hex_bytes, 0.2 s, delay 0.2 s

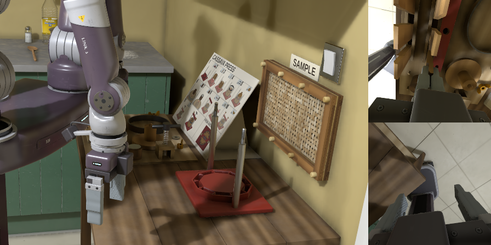R -118 481 866, 0 100 0, -26 0 -96, 94. L -202 497 1551, 0 100 0, 97 0 26, 7. Base. Camera 624, 2 33 94, 100 -7 0

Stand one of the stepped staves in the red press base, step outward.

7FE80580080080080000077994C6D48177FEA87FF8800800800
